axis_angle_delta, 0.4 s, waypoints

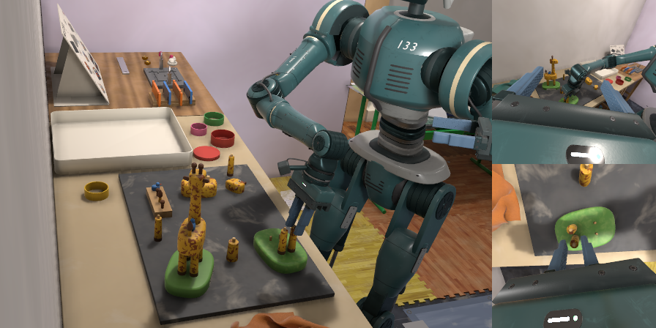R 449 92 107, 27 -7 -96, -21 -98 1, 27. L 299 296 403, 55 -83 -7, -83 -54 -13, 110. Base. Camera 1291 849 845, -59 -66 -46, -78 63 9

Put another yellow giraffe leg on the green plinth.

right position: 1.0 -3.0 8.8; rotation: -0.08 -0.91 0.42 0.6; gripper: 3.6
left position: 0.0 0.0 0.0
base: 0.0 0.0 0.0
